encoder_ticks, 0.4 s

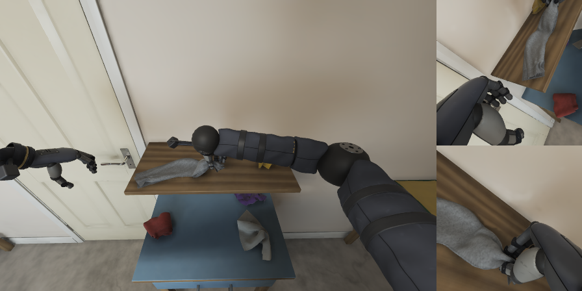R joints 84 11 -88 88 -135 89 -98, 597 21 1193, 3 -7 -100, 99 -11 4, 3, tips 15 33 125, 22 51 126, 4 51 126, -13 47 122, -28 49 110. L joints 18 56 13 98 79 -87 -29, 502 439 1225, 7 -5 -100, -82 56 -9, 55, tips 15 -12 124, 21 -82 125, 4 -82 125, -13 -83 122, -27 -84 109. Torso joints 914. Base. Head 0 38. Camera 137 0 1639, 79 0 -62, 0 -100 0
3008,2170,1045,3047,514,3064,935,3,15,33,125,22,51,126,4,51,126,-13,47,122,-28,49,110,2257,2686,2192,3163,2948,1059,1724,55,15,-12,124,21,-82,125,4,-82,125,-13,-83,122,-27,-84,109,914,0,0,2048,2047,2481

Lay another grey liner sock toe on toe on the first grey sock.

3039,2116,1048,2992,535,3052,873,0,16,48,120,20,42,123,5,48,124,-13,47,122,-28,49,109,2257,2686,2191,3162,2948,1059,1723,55,15,-12,124,21,-82,126,4,-82,125,-13,-83,122,-27,-84,109,914,0,0,2048,2048,2480
